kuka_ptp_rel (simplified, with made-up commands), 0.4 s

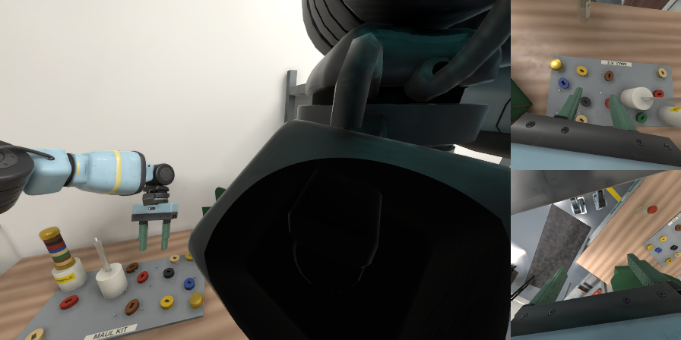R joints 144 9 -68 102 -55 107 -75, 299 13 373, 0 0 -100, 0 100 0, 110. L joints -26 132 25 74 140 -94 27, 455 452 144, -46 -22 -86, -43 91 0, 49. Torso joints 415. Base. Camera 196 34 523, 88 34 -34, 36 -93 0

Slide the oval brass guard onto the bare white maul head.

R: PTP_REL {A1 -0.14, A2 0.02, A3 -0.08, A4 0.10, A5 -0.06, A6 -0.09, A7 0.01}
L: PTP_REL {A1 -3.90, A2 -2.53, A3 3.52, A4 -3.28, A5 3.43, A6 3.09, A7 13.17}
